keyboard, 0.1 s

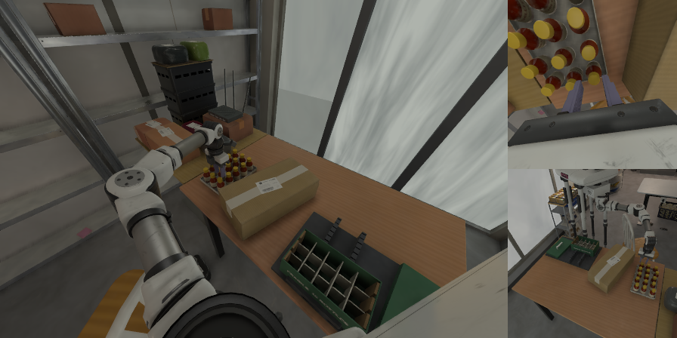R -161 546 595, 0 100 0, 73 0 -68, 36. Base. Head -21 41. Camera 669, 0 66 75, 100 0 0

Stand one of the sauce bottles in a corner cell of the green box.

> f5 s1
